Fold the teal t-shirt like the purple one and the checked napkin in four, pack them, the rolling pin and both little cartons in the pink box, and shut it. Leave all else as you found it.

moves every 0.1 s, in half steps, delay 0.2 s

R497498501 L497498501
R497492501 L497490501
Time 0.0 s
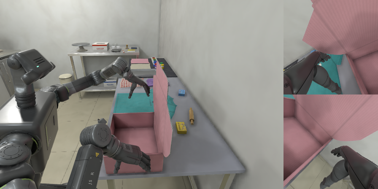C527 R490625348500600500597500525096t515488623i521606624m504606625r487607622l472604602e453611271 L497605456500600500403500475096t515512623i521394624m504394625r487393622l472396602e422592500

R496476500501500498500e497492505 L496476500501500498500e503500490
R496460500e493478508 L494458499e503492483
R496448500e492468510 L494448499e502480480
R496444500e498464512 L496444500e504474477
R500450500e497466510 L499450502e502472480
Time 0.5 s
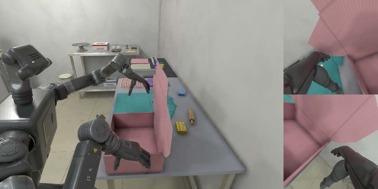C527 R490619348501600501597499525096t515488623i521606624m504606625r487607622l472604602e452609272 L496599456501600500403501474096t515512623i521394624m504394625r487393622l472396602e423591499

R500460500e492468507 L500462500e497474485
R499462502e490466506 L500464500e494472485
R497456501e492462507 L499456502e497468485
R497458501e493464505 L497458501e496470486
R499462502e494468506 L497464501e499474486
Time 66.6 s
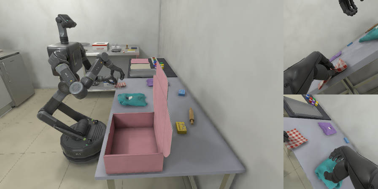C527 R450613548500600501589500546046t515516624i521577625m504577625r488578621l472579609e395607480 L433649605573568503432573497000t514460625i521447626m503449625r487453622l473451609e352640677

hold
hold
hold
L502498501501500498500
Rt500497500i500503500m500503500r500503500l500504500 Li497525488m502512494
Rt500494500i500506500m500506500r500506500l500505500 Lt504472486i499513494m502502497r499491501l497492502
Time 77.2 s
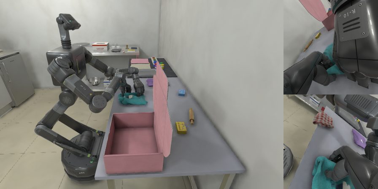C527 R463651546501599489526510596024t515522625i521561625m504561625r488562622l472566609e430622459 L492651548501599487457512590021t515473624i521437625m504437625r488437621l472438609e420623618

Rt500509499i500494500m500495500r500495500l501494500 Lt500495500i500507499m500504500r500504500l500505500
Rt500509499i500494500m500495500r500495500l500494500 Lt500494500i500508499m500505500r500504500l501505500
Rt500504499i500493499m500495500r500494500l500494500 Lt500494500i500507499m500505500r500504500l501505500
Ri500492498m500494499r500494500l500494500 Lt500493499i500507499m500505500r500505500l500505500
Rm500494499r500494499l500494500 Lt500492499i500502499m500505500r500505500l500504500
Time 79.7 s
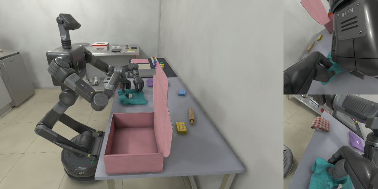C527 R463641545501599489525510596003t514531625i521549625m502548626r487549622l472549610e433618459 L491641547501599487457512590003t515464625i521446627m504446626r487451623l472451609e423620618

hold
R498500499
hold
R497500496
hold
R498498499
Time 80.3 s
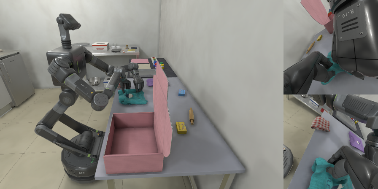C527 R463641545501599489525510596003t514531625i521549625m502549626r487549622l472549610e433618459 L491641547501599487457512590003t515464625i522446627m503446626r487451623l472451609e423620618

hold
R499484497502500501500 L499484497
R498458492506500501500 L499458493
R500428484512502500500 L499428486
R500406479516502500500 L497406480
R501394478518500501500 L498392478497502501500
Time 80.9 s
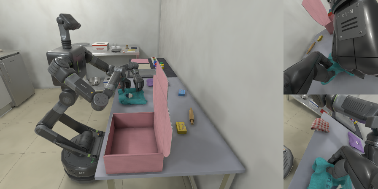C527 R463637545500600491525508596003t514531625i521549625m502549626r487549622l472549610e433617458 L491637546501599487457512590003t515464625i522446627m503446626r487451623l472451609e424618618

R500392479517500503500 L499390481
R502392485518500501500 L500392488498500499500
R503390495517500498500 L502390497497500496500
R504388505514500496500 L503388506498500495500
R507390513512498495500 L506390515498500495500
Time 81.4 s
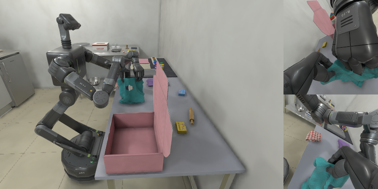C527 R463610540500600507526493596003t514531625i521549625m502549626r487549622l472549610e438609454 L492610542501599486458513590003t515464625i522446627m503446626r487451623l472451609e434607614

R507392516513498493500 L506390517497500494500
R506392517513500493500 L506392517498500492500
R507392516513500493500 L506390517498500492500
R506390515513498493500 L506390517498502492500
R506390515514498492500 L506390517498502492500
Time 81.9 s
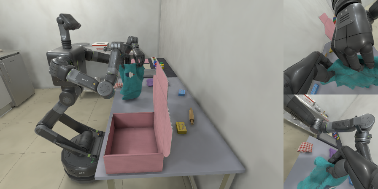C527 R466581543505598520525480595003t514532625i521549625m502549627r487549622l472549610e446595460 L494581545507599484459517590003t515464624i522446627m503446626r487451623l472451609e442590613

R506394515514500492500 L505392519498500492500
R507392516513500493500e514426512 L505390519498500492500
R506390517513498493500e510422510 L506390517498500492500
R504402514513498493500e506432506 L504402514497500494500
R503426511510500494500e501444498 L503426511497500494500
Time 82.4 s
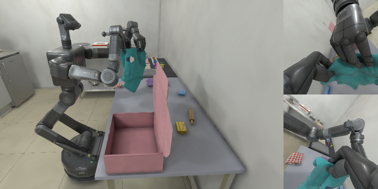C527 R468552548510594531522467592003t514532625i521549625m502549627r487549622l472549610e452577466 L497552550514597482461522589003t515464624i522446627m503446626r487451623l472451609e446570611

R502454505506500497500e498462495 L502454508
R500478500e498484495 L499478502
R498496499 L498496499
hold
hold
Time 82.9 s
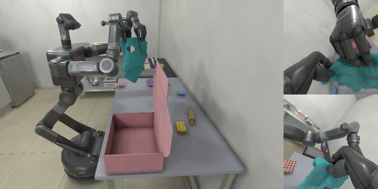C527 R470535551514592538520460590003t514532625i521550625m502549627r487549622l472549610e453563466 L498535553518596480462526589003t515463624i522446627m503446626r487451623l472451609e445557609

hold
hold
L497496498
R498498499 L497496498
hold
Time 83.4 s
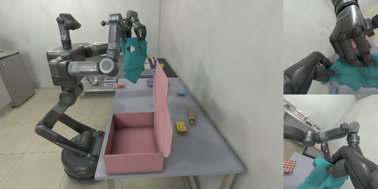C527 R470535551514591538520460589003t514532625i521550625m502549627r487549622l472549610e453564466 L498535552518596480462526589003t515463624i522446627m503446626r487451623l472451609e446557609

hold
hold
hold
hold
hold
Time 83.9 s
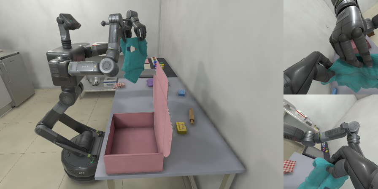C527 R470535551514591538520460589003t514532625i521550625m502549627r487549622l472549610e453564466 L498535552518596480462526589003t515463624i522446627m503446626r487451623l472451609e446557609

hold
hold
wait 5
B500499500
B500495500
L497498498 B499488500
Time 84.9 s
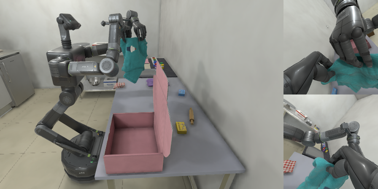C527 R470535551514591538520460589003t514532625i521550625m502549627r487548622l472549610e453564466 L498535552518596480462526589003t515463624i522446627m503446626r487451623l472451609e446557609

B499480500
B498472500
B498464500
B497457500
B497452500
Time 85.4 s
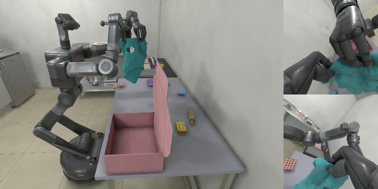C527 R470535544514592538520460590003t514532625i521550625m502549627r487549622l472549610e452564458 L498535545518596480462526589003t515463624i522446627m503446626r487451623l472451609e446557601

B497447500
B497443501
B496439501
B496436500
B496434500
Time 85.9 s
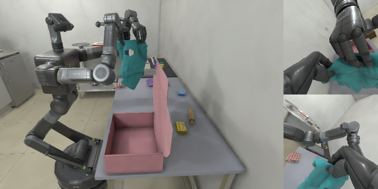C527 R469535516514591538520460589003t514532625i521550625m502549627r487548622l472549610e452564432 L497535518518596480462526589003t515463624i522446627m503446626r487451623l472451609e445557575

B496433500
B496433500
B496433500
B496435500
B496438501
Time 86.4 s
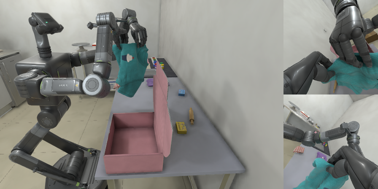C527 R469535480514591538519460589003t514532625i521550625m502549627r487548622l472549610e452564396 L497535482518596480462526589003t515463624i522446627m503446626r487451623l472451609e444557539

B497442500
B497446500
B497452500
B497457501
B498463500
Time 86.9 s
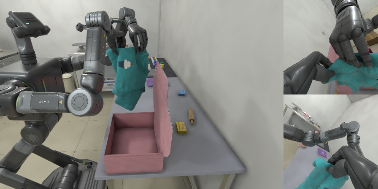C527 R468535447514591538519460589003t514532625i521550625m502549627r487548622l472549610e451564363 L496535449518596480462525589003t515463624i522446627m503446626r487451623l472451609e444557506

B498471500
B499478500
B499485500
hold
hold
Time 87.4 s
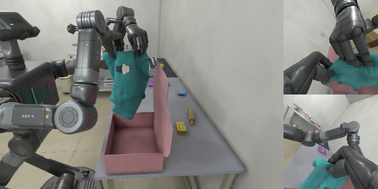C527 R468535429513591538519460589003t514532625i521550626m502549627r487548622l472549610e451564345 L496535430518596480462525589003t515463624i522446627m503446626r487451623l472451609e444557488

hold
hold
hold
hold
hold
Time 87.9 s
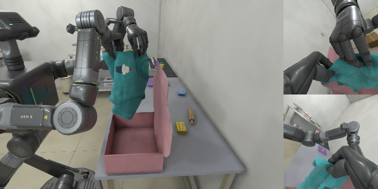C527 R468535429514592538519460590003t514532625i521550626m502549627r487548622l472549610e451564343 L496535430518596480462526589003t515463624i522446627m503446626r487451623l472451609e444557486

hold
hold
hold
L497498501
hold
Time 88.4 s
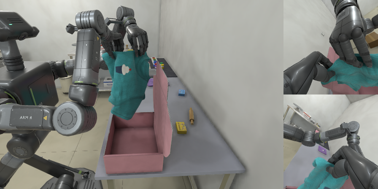C527 R468535428514591538519460589003t514532625i521550626m502549627r487548622l472549610e451564343 L496535429518596480462526589003t515463624i522446627m503446626r487451623l472451609e444557486

hold
hold
hold
hold
hold
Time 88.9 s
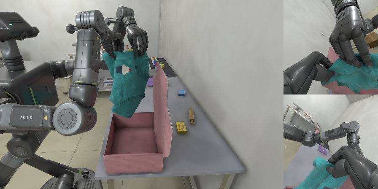C527 R468535428514591538519460590003t514532625i521550626m502549627r487548622l472549610e451564343 L496535429518596480462526589003t515463624i522446627m503446626r487451623l472451609e444557486

hold
hold
hold
hold
hold
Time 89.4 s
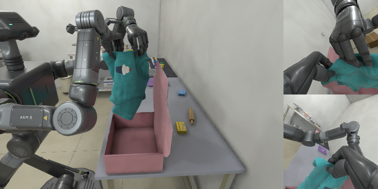C527 R468535428514591538519460590003t514532625i521550626m502549627r487548622l472549610e451564343 L496535429518596480462526589003t515463624i522446627m503446626r487451623l472451609e444557486

hold
hold
hold
hold
hold
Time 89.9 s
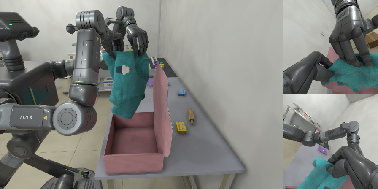C527 R468535428514591538519460590003t514532625i521550626m502549627r487548622l472549610e451564343 L496535429518596480462526589003t515463624i522446627m503446626r487451623l472451609e444557486

R509510500497502505500 L510510499502496505500
R521528503491506511500 L522526498506490510500
R527552501483508514500 L527550497509488512500
R525568500480506512500 L524570493510490510500e502522505
R516582493478504506500 L517584486511494504500e501532514
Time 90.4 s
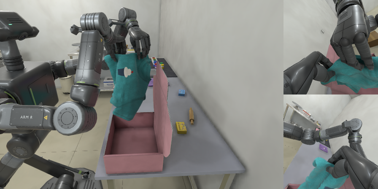C527 R471540428510594534524465591003t514532625i521550626m502549627r487548622l472549610e451564344 L499540429514598483457521588003t515464624i522446627m503446626r487451623l472451609e444557485

R505588482479502500500 L507588479511498501500
R501578466487500499500 L500578463
R500564452 L500566452503500499500
R501558441498500499500 L501558441
R502558435 L500556434
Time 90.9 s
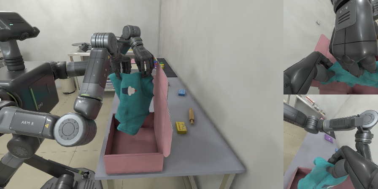C527 R475562423506598518527481594003t514532625i521550625m502549627r487548622l472549610e451573340 L503562424511599491453513587003t515464624i522446627m503446626r487451623l472451609e444567486

R500558434497500501500 L499558433
R500558431496500500500 L500558431
R500556431496500500500 L501558432
R501558432496500500500 L501558432
R500560434496500500500 L500560431
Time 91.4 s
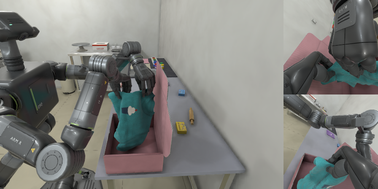C527 R475578405507598516527483595003t514532625i521550625m502549627r487548622l472549610e444586325 L503578406511599492453512588003t515464624i522446627m503446626r487451623l472451609e445577478

R500558434493500501500 L499558433
R500558434493500501500 L500558434
R500558434493500501500 L500558434e498510462
R500560434493500501500 L500560434e501492473
R501556436493500501500 L501556436e502480476
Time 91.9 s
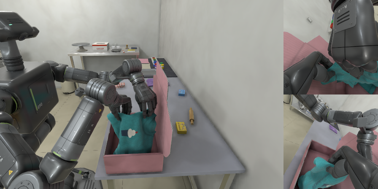C527 R476595386507599512527487595003t514532625i521549625m502549627r487548622l472549610e432595310 L504595387511599492453512588003t515464624i522446627m503446626r487451623l472451609e445584467

R501550441491500500500 L501550441e502478471
R500546452489500499500 L500546452e501482473
R499548490485500498500 L499546490496500500500e501496510
R497550530478500499500 L498548529491500500500e500518546
R496550560477500501500 L497550558488500500500e492540567
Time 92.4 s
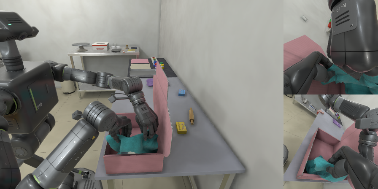C527 R477609370507600504527494596003t514532625i521549625m502549627r487548622l472549610e420600299 L504610371511599492453512588003t515464624i522446627m503446626r487451623l472451609e445580459

R496548569480500498500 L495550566487500499500e487550568
R495550566483500497500 L493552565488500498500
R494554561485500498500 L494554561489500499500
R494554561491500500500 L496552560493500501500
R494552563 L496552564
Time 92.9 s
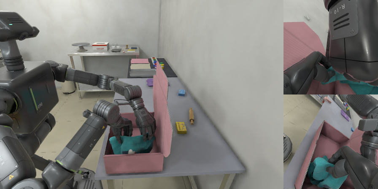C527 R476624385508599486527512596003t514532625i521549625m502549626r487548622l472549610e427604309 L504624386512598482453521586003t515464624i522446627m503446626r487451623l472451609e443590476

R495550566 L494550568502500501500
R496546569504500500500 L496546569504500500500
R494542568507500499500 L497542567507500499500
R494540568510500499500 L495540566511500501500
R495536562510500499500 L494536561511500501500
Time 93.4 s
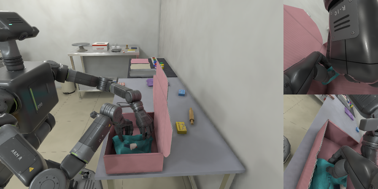C527 R475638402507599485527513595003t514532625i521549625m502549626r487548622l472549610e431611321 L503638403511598482453521586003t515464624i522446627m503446626r487451623l472451609e437599489

R496532553512500500500 L495532554511500501500
R495524541510500499500 L497524542509500500500
R497516530507500499500 L497518530509500500500
R498508515 L497510517
hold
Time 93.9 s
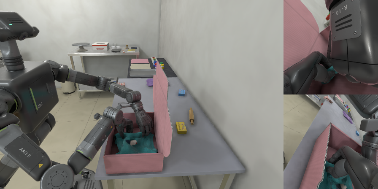C527 R475647416507600494527504596003t514532625i521549625m502549626r487548622l472549610e430618330 L503647417511599490453513587003t515464624i522446627m503446626r487451623l472451609e432601497

hold
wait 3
L500496500
hold
hold
hold
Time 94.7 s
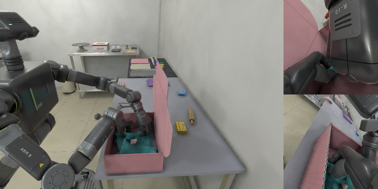C527 R475648418507600495527503596003t514532625i521549625m502549627r487548622l472549610e429619332 L503648419511599492453512588003t515464625i522446626m503446626r487451623l472451609e432601498

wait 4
Rt507545477 Lt506458477
Rt506540481i497480490m503490493r500502500l500502500 Lt504464482i497521490m501509495r501499500l500497500
Rt503520493i500500499m501505498r500508500l498512501 Lt502485494i498504497m501497498r500489501l498489501
Rt501496499i500516501m500519499r500518500l499524501 Lt500509500i499486499m501488499r500480500l499478501
Rt500486500i500520500m498521499r500519500l500519500 Lt500517500i499483500m500483499r500476500l501478500
Rt501483500i498520499m500519499r501513499l501510499 Lt500520500i500482499m500483500r501486499l502485499
Ri499512499m500509500r501510500l502506498 L498498499t500512500i500491499m500491500r501494498
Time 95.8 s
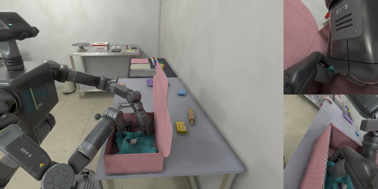C527 R475648418507600495527503596007t515535624i522556626m504558626r487557622l470562611e429619332 L503648419511599492453512588007t515463624i521442626m504441625r487440623l470439610e432601498

Rt500497500i500504499m500502500 Lt500503500i500497499
Rr500503500 Lm500501500
R497486501503500499500i500499500 L497486501t500498500i500501500
R496468503504500500500t500501500 L498468503
R495448504507502499500 L497448505
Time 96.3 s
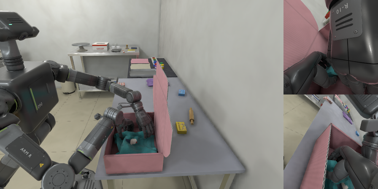C527 R475648418507600495527503596040t515519624i521574625m504574625r488574622l473575609e429619332 L503648419511599492453512588040t515481624i521426625m504426625r488426621l472425609e432601498

R492434507509502500500 L497434505501500498500
R488418505509500500500 L497418505
R487406502509500500500 L495406504498500499500
R485402489509502500500 L487402511496496500500
R482406474511506501500 L480404523494492499500
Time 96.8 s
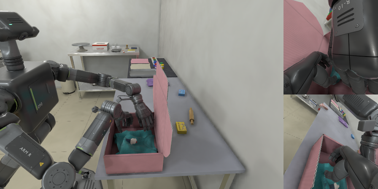C527 R473634419507600501528497596039t515520624i521573625m504574625r488574621l473576609e432615331 L503634420512599493453512588038t515480624i521427625m504427625r488426621l472424609e434595501

R485428446505514503500 L467428546493482496500
R491460417501522503500 L457464570492472493500e448490581
R496484401498526503500 L450488586490464492500
R497492395499528506500 L449494591491462491500
R498492393497528505500 L449496591493462492500
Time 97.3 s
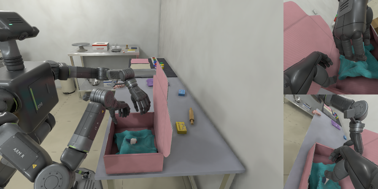C527 R470613408507600507537491592039t515520624i521573625m504574625r488574621l473576609e433609323 L497614430516598489443518580038t515480624i521427625m504427625r488426621l472424609e428589514

R498492393498528503500 L450496589492462493500
R498492393498528503500 L450496589490462492500
R498492393498528503500 L450496589491464491500
R497490395498528503500 L450496589493464492500
R497492395497528505500 L450496589493462492500
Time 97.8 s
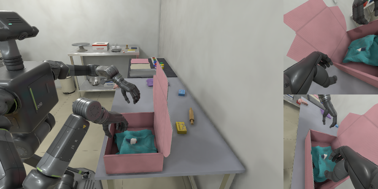C527 R470612380505600504560494580039t515520624i521573625m504574625r488574621l473576609e419605302 L484613454528595488421530553038t515480624i521427625m504427625r488426621l472424609e404589535

R497492395495528504500 L450496589492462493500
R498492393496528503500 L450496589492462493500
R499492408498524503500 L457496577493468492500
R500494431498518503500 L469498556494476494500
R500496459499512502500 L483500534497484498500
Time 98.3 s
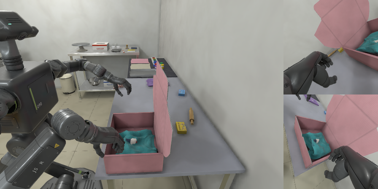C527 R469610351502600501579498561039t515520624i521573625m504574625r488574621l473576609e401596285 L471612479539592494410539521038t515480624i521427625m504427625r488426621l472424609e378579546

R503498483 L496500516
hold
hold
hold
hold
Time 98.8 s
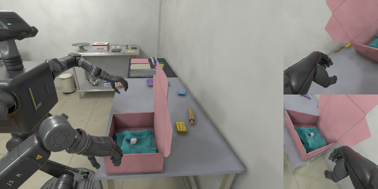C527 R469609341501600501585499553039t515520624i521573625m504574625r488574621l473576609e394591280 L467612487542590496410543508038t515480624i521427625m504427625r488426621l472424609e369572548

hold
R502500501 L502500501
hold
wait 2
B500501500
B499505500
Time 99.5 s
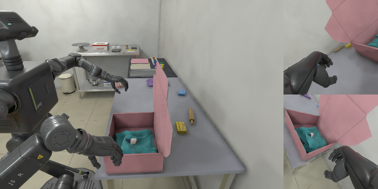C527 R469609341501600501584499554039t515520624i521573625m504574625r488574621l473576609e394591281 L467612488542591496410542508038t515480624i521427625m504427625r488426621l472424609e369572548

B497512500
B494520500
B492528500
B490536500
B489543500
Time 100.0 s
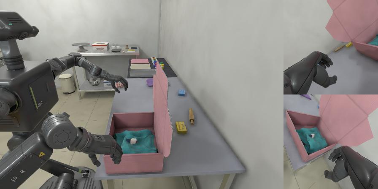C527 R468609345500600501585499553039t515520624i521573625m504574625r488574621l473576609e393591285 L466612491542591496410542509038t515480624i521427625m504427625r488426621l472424609e368572553

L499500502 B487549500
B486554501
B485558501
B484562500
B483565500
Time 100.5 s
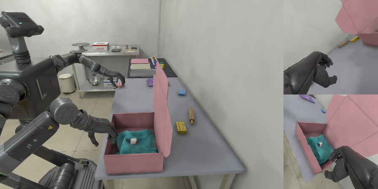C527 R460609369501600501584499554039t515520624i521573625m504574625r488574621l473576609e386592309 L458612516542591496410542508038t515480624i521427625m504427625r488426621l472424609e360572576

B482567500
B482567500
B482567500
B483566501
B483563501
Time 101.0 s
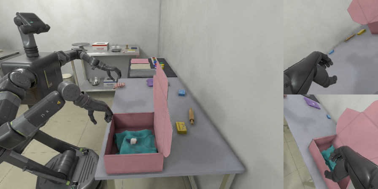C527 R449609404501600501584499554039t515520624i521573625m504574625r488574621l473576609e375591343 L447612550542591496410542508038t515480624i521427625m504427625r488426621l472424609e349572611

B484560500
B485556500
B487551500
B488546500
B490539500
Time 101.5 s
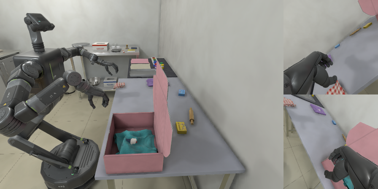C527 R438609438501600500584499554039t515520624i521573625m504574625r488574621l473576609e364591377 L436612584542590496410543508038t515480624i521427625m504427625r488426621l472424609e338572644

B491532500
B493525500
B496516500
B498508500
hold
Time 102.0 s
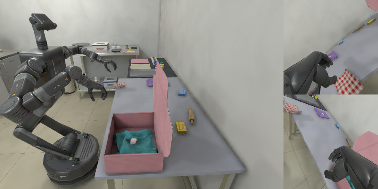C527 R432609458501600500584499554039t515520624i521573625m504574625r488574621l473576609e358591396 L430612604542590496410543508038t515480624i521427625m504427625r488426621l472424609e332572664

hold
hold
hold
L498504503499500497500t500501500i500498500m500499500r500499500l500498500
L492526502500496488500t500507500i500493500m500493500r500493500l500493500
